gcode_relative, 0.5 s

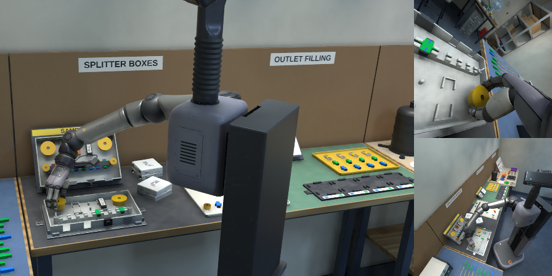R 554 -47 37, 5 7 -100, -18 98 6, 36, tips 12 15 104, 20 64 105, 6 64 105, -8 36 47. Base. Camera -486 1126 857, 40 -85 -36, -89 -44 6

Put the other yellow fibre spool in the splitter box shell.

G91 G1 X-1.2 Y-1.5 Z-0.8 A0.0 B0.0 C0.0 S21.1
M100 (thumb) 1.5 0.0 0.0
M100 (ring) -1.0 1.0 0.1
